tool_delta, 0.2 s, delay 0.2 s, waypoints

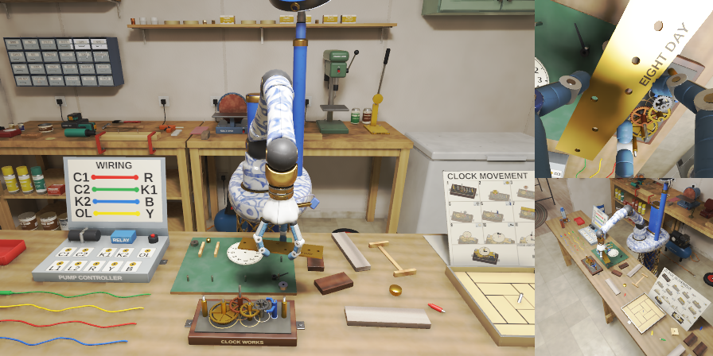R 31 489 727, 0 100 0, -20 -1 -98, 61, tips 0 -44 147, 31 19 146, -31 19 146. Base. Camera 651, 0 38 93, 100 0 0

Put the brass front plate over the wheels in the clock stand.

R435551515499500482484t500515497i498490498m502490498 B500501500
